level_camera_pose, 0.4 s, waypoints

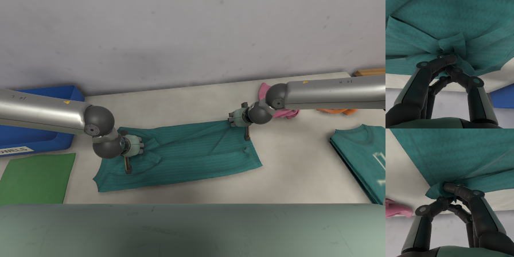R 206 613 429, -7 87 49, -99 0 -13, 0, tips 0 0 141, 23 -1 142, 0 16 149, -23 -4 142. L -241 601 284, -6 91 41, -99 0 -14, 0, tips 0 0 142, 23 3 143, 0 -13 148, -23 7 141. Base. Head 0 58. Camera 650, 0 85 53, 100 0 0
R551653357493587549401500487000t500500500i500500500m500500500r500500500 L440650321494591541401500486000t500500500i500500500m500500500r500500500 B500500500 E500500

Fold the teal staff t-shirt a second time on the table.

R552653357t500515491i500497499m500478492 L441650317494591541401500486000t500484490i500503499m500521491
